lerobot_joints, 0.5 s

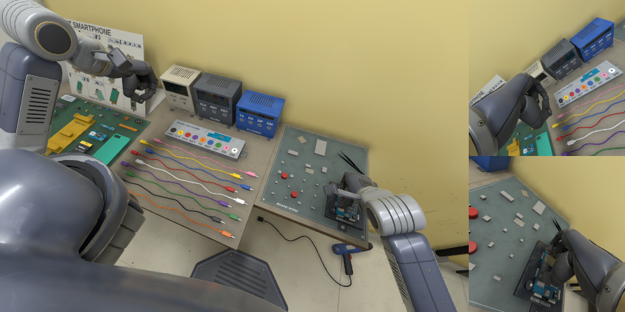R joints 78 33 -98 122 12 -79 35, 433 -192 20, 7 0 -100, 100 -1 7, 15, tips 17 26 106, 17 68 108, 6 43 75, -10 40 66, -21 39 59. L joints 88 73 -49 113 77 -98 13, 390 393 236, 0 0 -100, -100 0 0, 0, tips 17 -42 104, 19 -52 106, 6 -44 63, -10 -43 56, -22 -42 51. Torso joints 519. Base. Camera 98 28 567, 52 21 -83, 37 -93 0
{"right_j1.pos": 78.1, "right_j2.pos": 33.3, "right_j3.pos": -97.7, "right_j4.pos": 122.5, "right_j5.pos": 12.2, "right_j6.pos": -79.2, "right_j7.pos": 34.6, "right_grip.pos": 16, "right_thumb_x.pos": 16.9, "right_thumb_y.pos": 25.6, "right_thumb_z.pos": 106.2, "right_index_x.pos": 17.4, "right_index_y.pos": 68.1, "right_index_z.pos": 108.0, "right_middle_x.pos": 6.4, "right_middle_y.pos": 43.3, "right_middle_z.pos": 74.5, "right_ring_x.pos": -9.8, "right_ring_y.pos": 40.4, "right_ring_z.pos": 65.5, "right_little_x.pos": -21.1, "right_little_y.pos": 39.2, "right_little_z.pos": 59.2, "left_j1.pos": 87.9, "left_j2.pos": 72.6, "left_j3.pos": -49.0, "left_j4.pos": 113.1, "left_j5.pos": 77.0, "left_j6.pos": -97.9, "left_j7.pos": 12.7, "left_grip.pos": 0, "left_thumb_x.pos": 16.6, "left_thumb_y.pos": -41.9, "left_thumb_z.pos": 103.6, "left_index_x.pos": 19.4, "left_index_y.pos": -51.7, "left_index_z.pos": 105.9, "left_middle_x.pos": 6.2, "left_middle_y.pos": -44.0, "left_middle_z.pos": 63.3, "left_ring_x.pos": -9.7, "left_ring_y.pos": -42.6, "left_ring_z.pos": 55.9, "left_little_x.pos": -21.9, "left_little_y.pos": -41.6, "left_little_z.pos": 51.1, "t1.pos": 519.1, "forward.pos": 0.0, "left.pos": 0.0, "turn_left.pos": 0.0}

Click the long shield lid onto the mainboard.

{"right_j1.pos": 77.1, "right_j2.pos": 33.4, "right_j3.pos": -96.7, "right_j4.pos": 122.0, "right_j5.pos": 12.4, "right_j6.pos": -79.3, "right_j7.pos": 34.6, "right_grip.pos": 16, "right_thumb_x.pos": 16.9, "right_thumb_y.pos": 25.5, "right_thumb_z.pos": 106.1, "right_index_x.pos": 16.7, "right_index_y.pos": 68.3, "right_index_z.pos": 108.0, "right_middle_x.pos": 5.7, "right_middle_y.pos": 43.7, "right_middle_z.pos": 74.1, "right_ring_x.pos": -10.0, "right_ring_y.pos": 40.6, "right_ring_z.pos": 65.2, "right_little_x.pos": -20.7, "right_little_y.pos": 39.2, "right_little_z.pos": 59.2, "left_j1.pos": 87.9, "left_j2.pos": 72.6, "left_j3.pos": -49.0, "left_j4.pos": 113.1, "left_j5.pos": 77.0, "left_j6.pos": -97.9, "left_j7.pos": 12.7, "left_grip.pos": 0, "left_thumb_x.pos": 16.7, "left_thumb_y.pos": -38.8, "left_thumb_z.pos": 104.6, "left_index_x.pos": 19.5, "left_index_y.pos": -54.7, "left_index_z.pos": 106.9, "left_middle_x.pos": 6.2, "left_middle_y.pos": -44.1, "left_middle_z.pos": 64.9, "left_ring_x.pos": -10.3, "left_ring_y.pos": -42.3, "left_ring_z.pos": 57.3, "left_little_x.pos": -21.2, "left_little_y.pos": -41.3, "left_little_z.pos": 52.6, "t1.pos": 519.1, "forward.pos": -0.1, "left.pos": 0.0, "turn_left.pos": 0.0}
